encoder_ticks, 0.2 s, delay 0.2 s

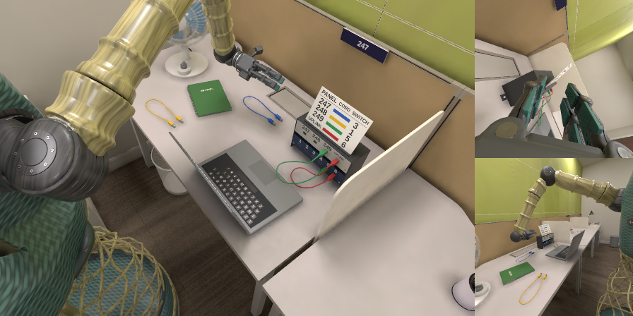R joints 115 12 4 87 102 98 107, 722 -517 222, -40 -91 -12, -66 19 73, 37. Torso joints 668. Base. Camera -178 -601 895, 61 15 -78, 25 -97 1
3359,2184,2094,3033,3207,3167,3267,37,668,0,0,2048

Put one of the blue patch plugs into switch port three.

3341,2190,2107,3000,3236,3150,3376,37,668,0,0,2048
